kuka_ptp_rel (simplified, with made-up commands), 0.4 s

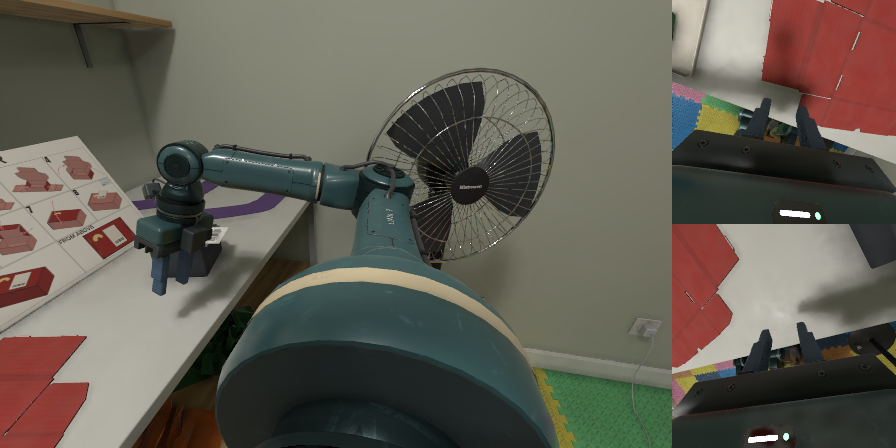R joints 32 90 -21 105 100 -84 25, 409 -442 95, 24 19 -95, -14 -96 -23, 36. L joints 84 41 -69 119 85 -100 90, 414 124 103, 19 -8 -98, 23 -97 12, 36. Torso joints 241. Base. Head -78 27. Camera 48 -90 419, 18 -87 -45, -98 -21 0

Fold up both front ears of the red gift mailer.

R: PTP_REL {A1 23.58, A2 -9.31, A3 -20.96, A4 -1.09, A5 -2.73, A6 -5.04, A7 -0.66}
L: PTP_REL {A1 0.43, A2 -0.01, A3 -0.12, A4 -0.05, A5 0.33, A6 -0.01, A7 0.07}
SET_torso({t1 -1.7})
